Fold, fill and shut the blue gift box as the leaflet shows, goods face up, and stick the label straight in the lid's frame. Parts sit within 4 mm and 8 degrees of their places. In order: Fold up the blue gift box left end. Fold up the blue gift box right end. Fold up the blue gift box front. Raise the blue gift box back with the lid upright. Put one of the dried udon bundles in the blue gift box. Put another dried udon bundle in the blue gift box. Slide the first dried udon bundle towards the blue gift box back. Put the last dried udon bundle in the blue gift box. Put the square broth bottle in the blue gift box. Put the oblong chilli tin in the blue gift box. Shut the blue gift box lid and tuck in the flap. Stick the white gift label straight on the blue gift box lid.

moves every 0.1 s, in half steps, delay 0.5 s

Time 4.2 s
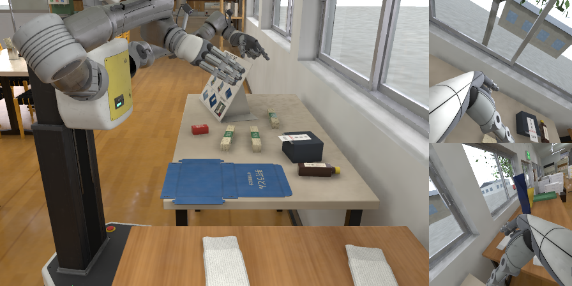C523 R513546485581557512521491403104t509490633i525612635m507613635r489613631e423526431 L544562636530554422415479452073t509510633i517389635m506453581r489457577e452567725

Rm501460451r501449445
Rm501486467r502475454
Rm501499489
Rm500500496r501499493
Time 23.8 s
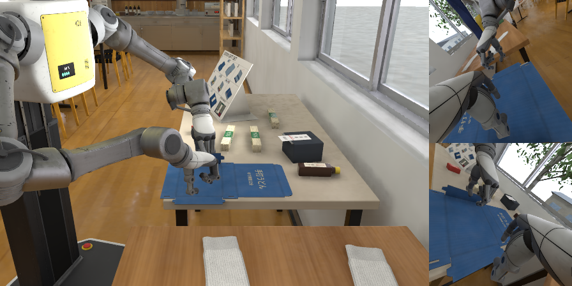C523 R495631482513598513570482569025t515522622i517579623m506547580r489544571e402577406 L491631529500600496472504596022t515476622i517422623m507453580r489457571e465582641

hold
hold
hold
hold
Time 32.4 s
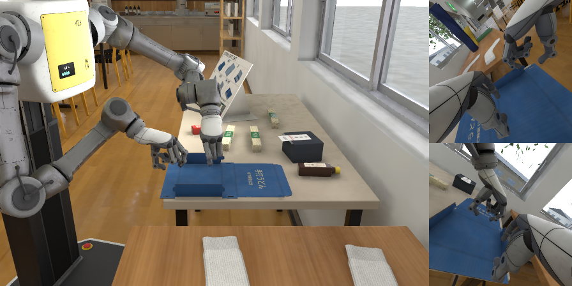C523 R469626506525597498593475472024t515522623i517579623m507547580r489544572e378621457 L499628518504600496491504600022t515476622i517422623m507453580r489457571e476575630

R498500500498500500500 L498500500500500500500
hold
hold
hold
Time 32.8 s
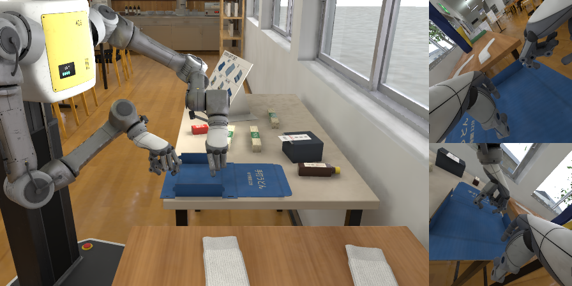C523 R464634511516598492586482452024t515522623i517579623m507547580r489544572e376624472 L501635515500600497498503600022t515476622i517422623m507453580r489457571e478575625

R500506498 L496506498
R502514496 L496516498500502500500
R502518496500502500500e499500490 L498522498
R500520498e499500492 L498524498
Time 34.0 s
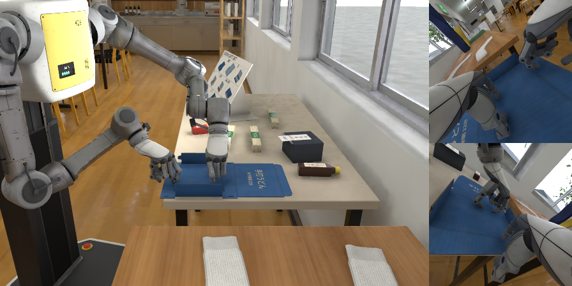C523 R465641511515598491585482451024t515522623i517579623m507547580r489544572e375624471 L501641515500600497499503600022t515476621i517422623m507453580r489457571e477577624

R504484500t501506499 Li500500502
R504482498t501506499
R506478497t501507499 Lt500500503
R510474499
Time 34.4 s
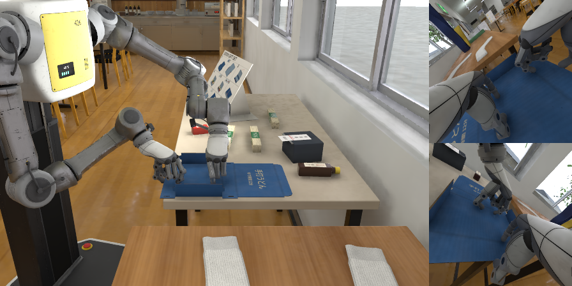C523 R468641511515599491586483451028t514518623i517579623m507547580r489544572e377624472 L501641515500600497499503600022t515476621i517422623m507453580r489457571e477577624

R514472499t502508498
R516472499t502509498
R520476500t502510498e528496502
R522482500t502510498 Lt500501503
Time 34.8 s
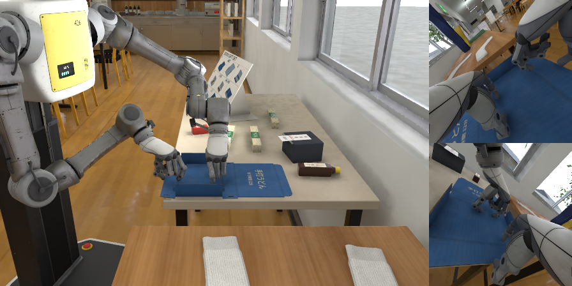C523 R469638511515599491586483451028t514519623i517579623m507547580r489544572e379624472 L501641515500600497499503600022t515476622i517423624m507453580r489457571e477577623

R522488498t502510498
R522492498 Li500499500
R522496498t502509499
R520500496
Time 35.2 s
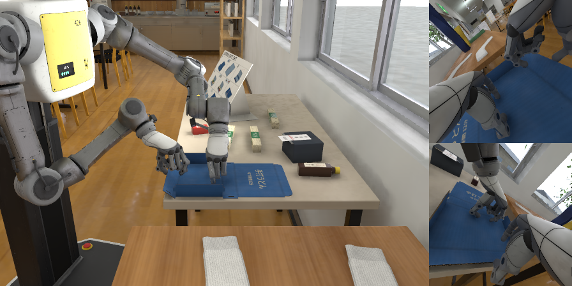C523 R471633511515598491586483451027t515519622i517579623m507547580r489544572e382623474 L501641515500600497499503600022t515476622i517423624m507453580r489457571e477577623

R518502496t501505500
R518502498t501505500
R510504499
R502504500 Lt499502503
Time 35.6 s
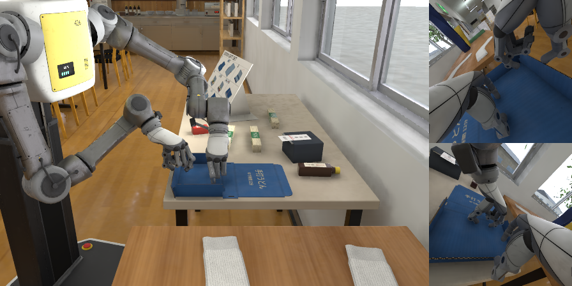C523 R475631511515599491586483451022t516525621i517579623m507547580r489544572e387622475 L502641515500600497499503600022t515476622i517422624m507453580r489457571e477577623

R490502499
R480500498
R482500498t501505500
Rt500498500 Li499500500
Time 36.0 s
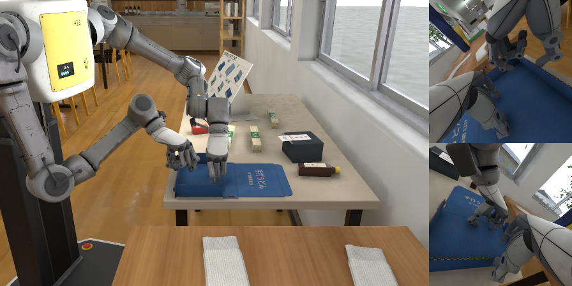C523 R478631511514599491586483451025t515521622i517579623m507547580r489544572e389622475 L502641515500600497500503600022t515476622i517422624m507453580r489457571e477577623

R496498498t499495501 Lt499503503
Rt499494501
hold
hold
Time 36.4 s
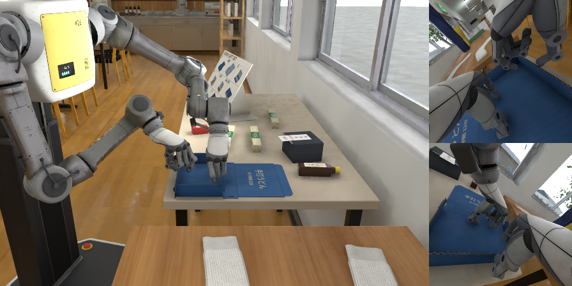C523 R476631511515598491586483451018t516528621i517579623m507547580r489544572e388622475 L502641515500600497500503600022t515476622i517422624m507453580r489457571e477577623

hold
R500500500502498500500t500501500i500499500 L496494502
R500500498502494498500 L498468502496496498500
R496500496501478492500e486498451 L514438503491488491500
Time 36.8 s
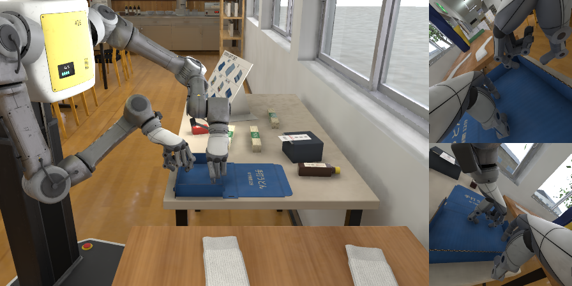C523 R475631511515598491585483451023t515524622i517579623m507547580r489544572e387623475 L502641515500600497500503600022t515476622i517422624m507453580r489457571e477577623

R492500499503462484500 L533422509489478485500t500499498i500500499
R490502499502452482500 L566438518490462481500i500500499
R492506501500448482500 L593464528496452480500t500498498i500501500
R492510505499450484500e481474403 L602498537504452496500t500499499i500500501
R493514509495456486500e493472416 L590526540507458511500
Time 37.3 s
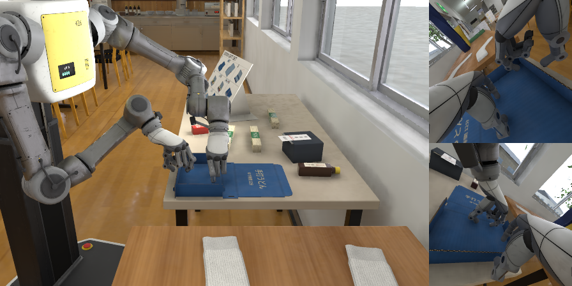C523 R476631511515598492586483453023t515523622i517578623m507547580r489544572e386623474 L502638515500600497498503600024t515478625i517422624m507453580r489457571e477576625

R497512508495464488500 L565540530504468518500
R500506504497470490500 L536542519499480516500
R500502500499482494500 L515528511499490510500
R500500500500492496500 L504512504498496504500
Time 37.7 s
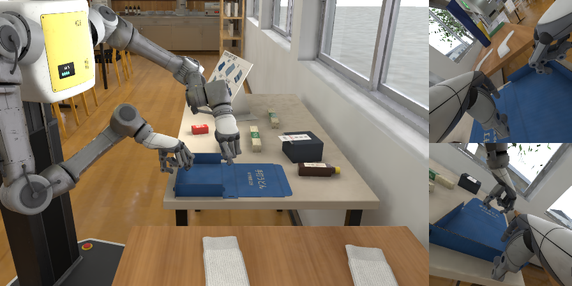C523 R475632512528596499594472482022t515524622i517578623m507547580r489544572e380621456 L516626519514599493474511596023t515477623i517422623m507453580r489457571e474578629

hold
hold
hold
R498500498500498500500 L500506504500498500500
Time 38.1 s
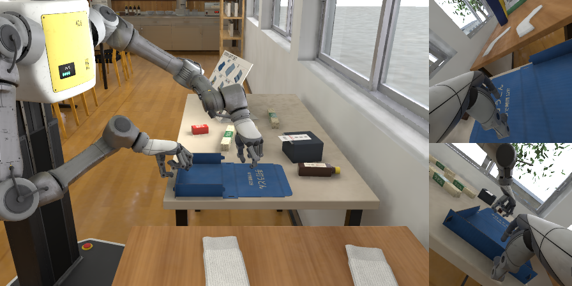C523 R475634513536593504593464510022t515524622i517578623m507547580r489544572e379615442 L530633526503600498452504587023t515476622i517422624m507453580r489457571e474580627

R500500498 L501516508500496500500
L501522506
R500498502500498500500 L498522502
R502498502 L498522500
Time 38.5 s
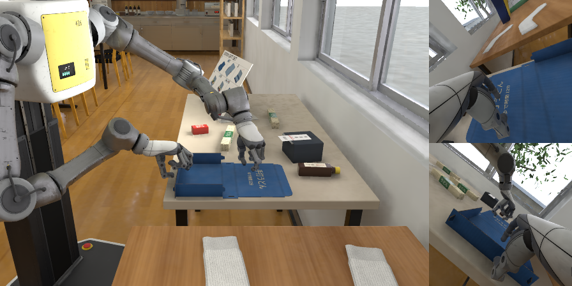C523 R475634513537593505592462513022t515524622i517578623m507547580r489544572e379615440 L531635526501600497450504587022t515476622i517422624m507453580r489457571e474580626

R504498500 L498520500
R508498499 L498512500
R516498501
R516494501
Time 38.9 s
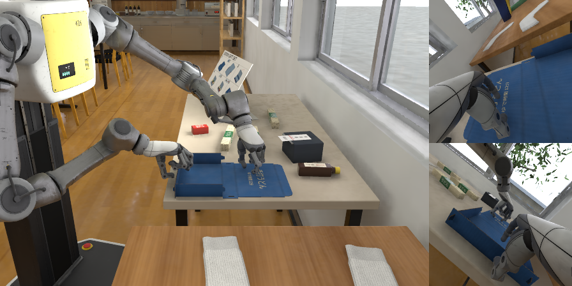C523 R475634513537593506592463514022t515524622i517578623m507547580r489544572e379614440 L531639527501600497449503586022t515476622i517422624m507453580r489457571e473582626

R512486499
R510478499
R510470499 Li500501500
R514464501t501505499e532488493 Lt500500502
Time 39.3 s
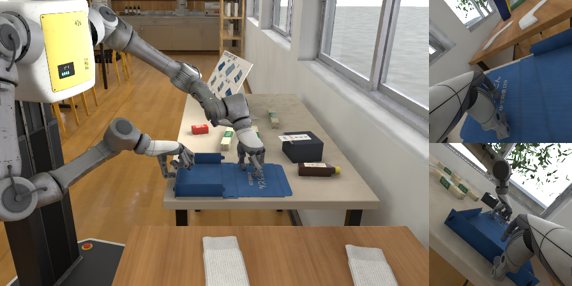C523 R477634513537593506592462515022t515524622i517578623m507547580r489544572e381614439 L531641527502600497449504586023t515477621i517422624m507453580r489457571e472583625

R520458500
R524456500t501507499 Lt500500502
R528454502t502509499
R532454501t502510499
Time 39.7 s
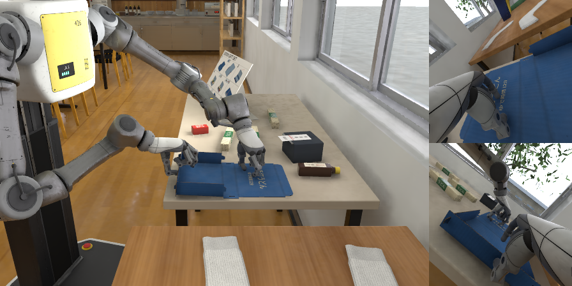C523 R479631513537593506592463515026t515520623i517578623m507547580r489544572e384614440 L531641527502600497448504586023t515476621i517422624m507453580r489457571e472583625

R536456503t502511499
R540462502t502511499
R542466502t502510499e548480500 Lt500501502
R540474502e544482500
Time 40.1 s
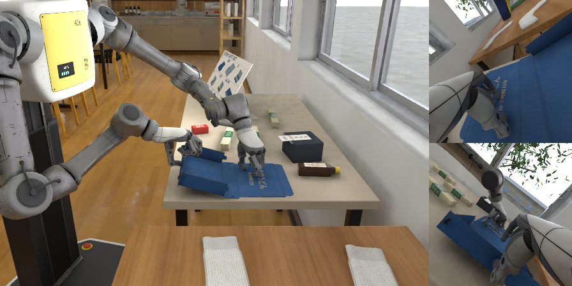C523 R483622513537593506592463515028t514518622i517578623m507547580r489544572e391611439 L531641527502600497449503586022t515476622i517422624m507453580r489457571e472583625

R534478501
R512480501t500503501
R492482501500498500500t500500502 L496508500t500501503
R482488500498492504500t500499502 L496498500
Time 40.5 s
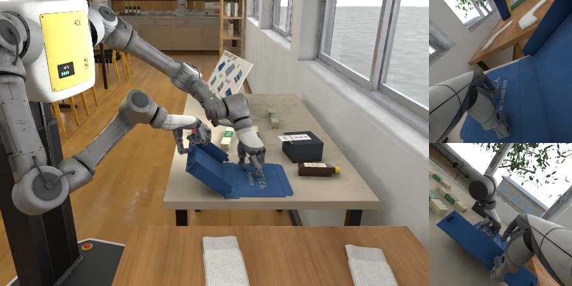C523 R490612514537593506592463515022t515524621i517578623m507547580r489544572e400608440 L531641527502600497449503586022t515476622i517422624m507453580r489457571e473583625

R482496498497488510500t499497501 L496484500
R488508497493480517500t499496500 L496466500t500502501
R492514497492474523500t499495500 L498448500t500501499
R494516497492472525500 L498442500t500500498
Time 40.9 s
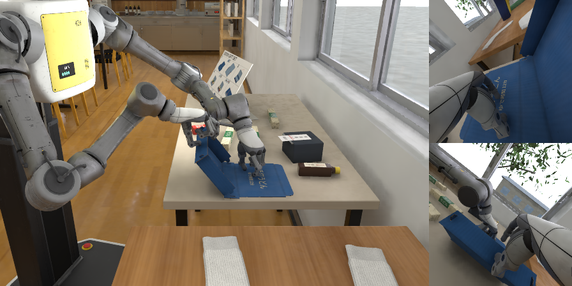C523 R495607514536593506592463515016t516530621i517578623m507547580r489544572e408605440 L531641527501600497449503586022t515476622i517423624m507453580r489457571e473583625

R493516495492472525500 L498442498
R494518497492472525500 L498444500
R496522498492474523500 L498448500
R498534498495484514500 L498466500
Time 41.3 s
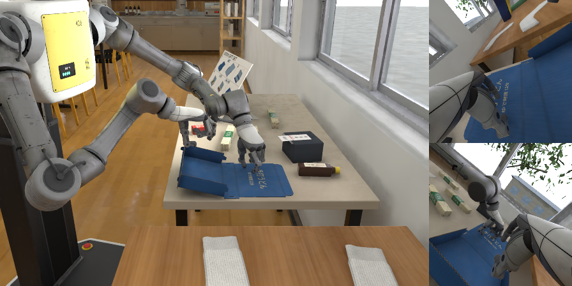C523 R492608513527596506592472527020t516526622i517578623m507547580r489544572e410602436 L531636527501600497448503586022t515477624i517423624m507453580r489457571e473582626

R498548498499494506500
R496556498500498502500 L498496500
R496558500
R498558500e480518506
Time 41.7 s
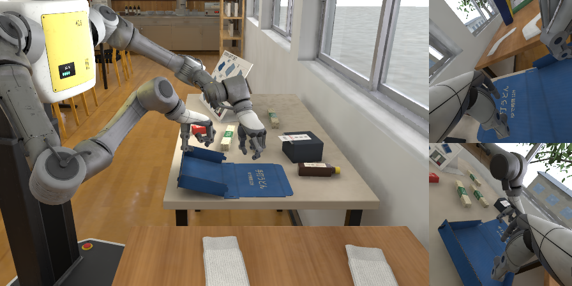C523 R490613513508600503588492547022t515524622i517578623m507547580r489544572e417593430 L531624527502600497448504586022t515476623i517423624m507453580r489457571e476576628

R498558500
R498550498
R498540500
R498530500
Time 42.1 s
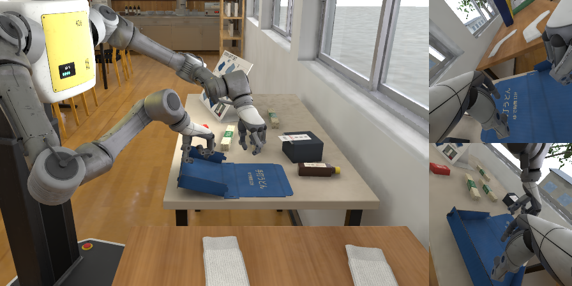C523 R490624513503600502585497552022t515524622i517578623m507547580r489544572e416592429 L531621527501600497448504586022t515476622i517423624m507453580r489457571e477574629

R498524500
R498522500
R498522500
R498512500
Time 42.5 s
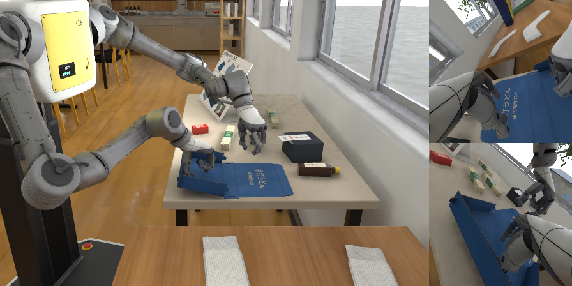C523 R490635512503600502585497552022t515524622i517578623m507547580r489544572e412596430 L531621527501600497448503586022t515476622i517423624m507453580r489457571e477574629

R498510498
R498510500
hold
Rt500500502
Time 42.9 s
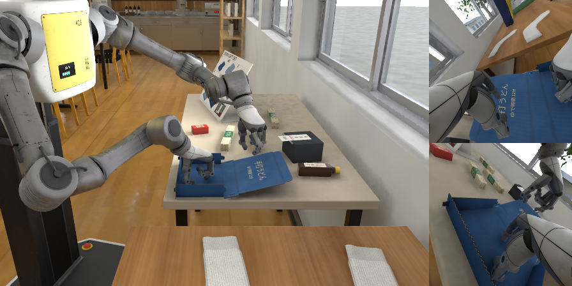C523 R490641513503600502585496552022t515524622i517578623m507547580r489544572e410599432 L531621527501600497448503586022t515476622i517423624m507453580r489457571e477574629

hold
Ri500500501
hold
Rt500500503 L500494500t500501500i500498500
L506474497500496498500e510486497
L516454495500494498500
L541454486502492498500
L566464476506490499500
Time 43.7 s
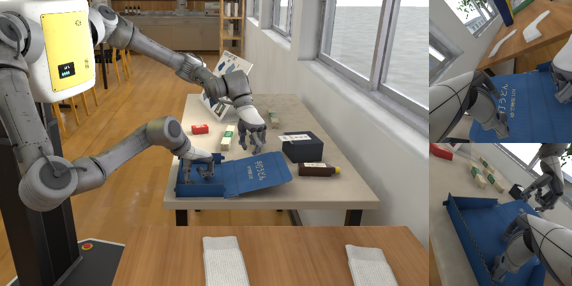C523 R490641513503600502585496552022t515524621i517578623m507547580r489544572e410599432 L531621527501600497448504586022t515476622i517423624m507453580r489457571e477574629

L588490470515486509500
L596514469522484518500
R498512498 L584528476522482520500
L565532484517480515500
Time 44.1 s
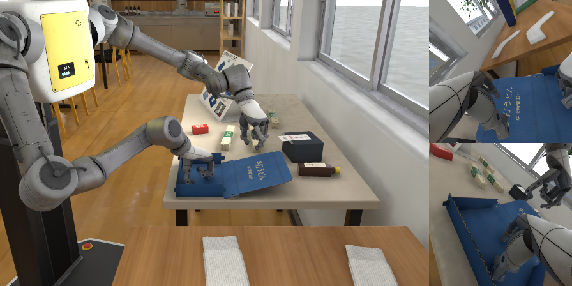C523 R490641513503600502585497552022t515524622i517578624m507547580r489544572e410599432 L534615526503600497446504584024t515477622i517421624m507453580r489457571e478572628

Rt500499503 L543532492513482509500
L528528498511486507500
L516518499508490503500
L506508499
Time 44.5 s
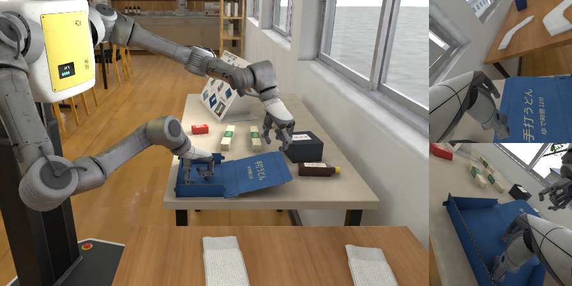C523 R490641513503600502585497552022t515524622i517578624m507547580r489544572e410599432 L552615521493599508438489578024t515477622i517421624m507453580r489457571e487564611

Ri500500499 L500502500
hold
L498500500500500500500
Rt499498502
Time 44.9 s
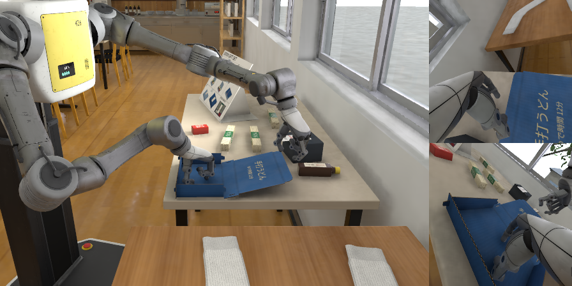C523 R490641513503600502585497552022t515524622i517578624m507547580r489544572e410599432 L561621520482597516431476568024t515477622i517421624m507453580r489457571e490560592

hold
hold
Rt499497503 L498514502
L498530502
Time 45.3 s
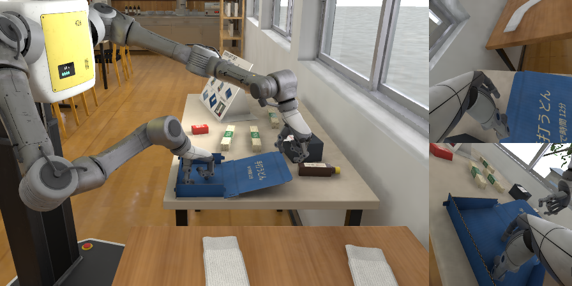C523 R490641513503600502585497552022t515524622i517578623m507547580r489544572e410599432 L561622520483597517430476567024t515477622i517421624m507453580r489457571e490560590

L498538500
L500536502
L498536502
L498536502
L498536500
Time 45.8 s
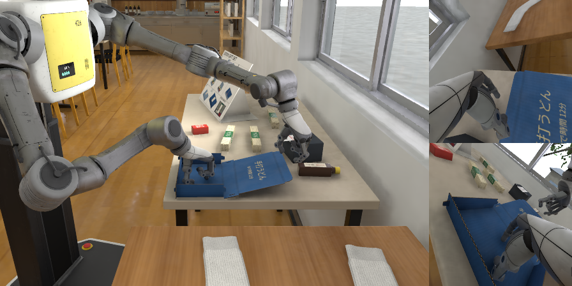C523 R490641513503600502585497552022t515524622i517578623m507547580r489544572e410599432 L561623520482597517430476567024t515477622i517421624m507453580r489457571e490560590

L496534500
L492524501
Rt499497503 L488514501
L482506502
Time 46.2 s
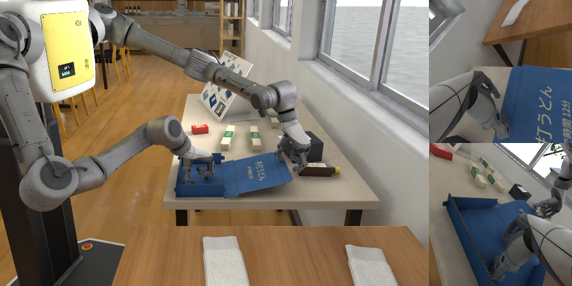C523 R490641513503600502585497552022t515524622i517578623m507547580r489544572e410599432 L561631520482597517430475567024t515477622i517421624m507453580r489457571e488564587

L480502502
Rt499496503 L482498502e499502516
L482500500e501500512
L486500501
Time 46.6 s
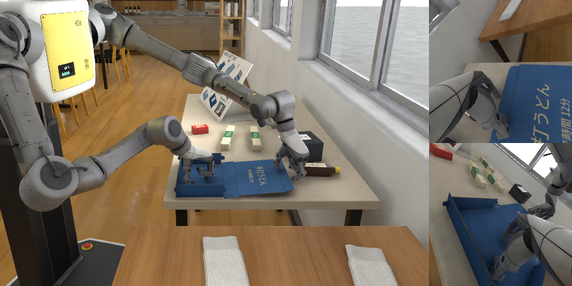C523 R490641513502600502585497552022t515524622i517578623m507547580r489544572e410599432 L561638520482597517430475567024t515477622i517421624m507453580r489457571e487567585

L492500501i500502500
Lt500501500i500503499
Rt499496502
Li501504499
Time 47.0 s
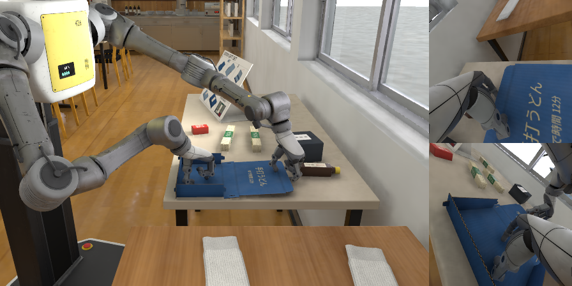C523 R490641513503600502585497552022t515524622i517578623m507547580r489544572e410599432 L557639520483597517430476567025t515477622i517420624m507453580r489457571e486569589

hold
hold
R496486498 Li501504499
R496458498 Li500504499
R498438500t500500501
